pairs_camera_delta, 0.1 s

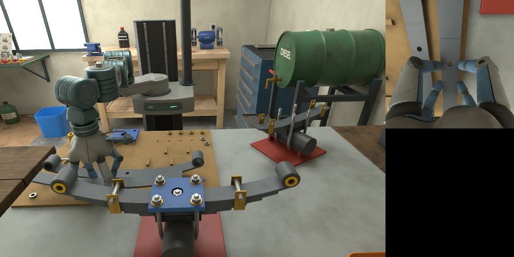R -261 148 663, 2 88 47, -69 35 -63, 54, tips 0 -35 156, 37 0 157, 0 37 157, -35 0 156. Base. Camera 487, -2 -89 -46

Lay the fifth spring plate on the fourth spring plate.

position x=+0 y=-2 z=-1 rotation rx=+0.0 ry=+0.2 rz=-0.3 grip=-15 thumb thumb_x=+0 thumb_y=+31 thumb_z=-16 index index_x=-49 index_y=+0 index_z=-30 middle middle_x=+0 middle_y=-48 middle_z=-29 ring ring_x=+48 ring_y=+0 ring_z=-30 | base forward=+0 left=+0 turn_left=+0.0
